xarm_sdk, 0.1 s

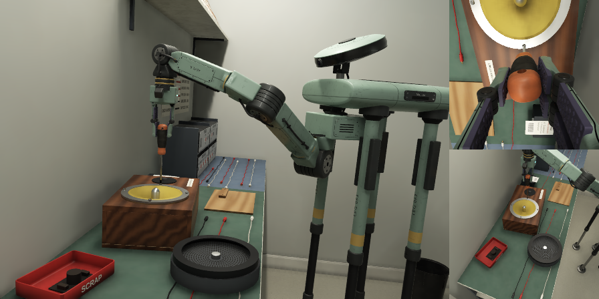R 768 -30 317, 0 0 -100, 95 -32 0, 31. Base. Camera 882 1230 462, -25 -96 -15, -97 24 7
arm.set_servo_cartesian([768.5, -30.2, 316.6, 179.9, -0.2, 71.4])
arm.set_gripper_position(222)
base.move(0.0, 0.0, 0.0)

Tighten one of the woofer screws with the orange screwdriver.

arm.set_servo_cartesian([769.2, -29.1, 313.6, 180.3, -0.6, 71.4])
arm.set_gripper_position(0)
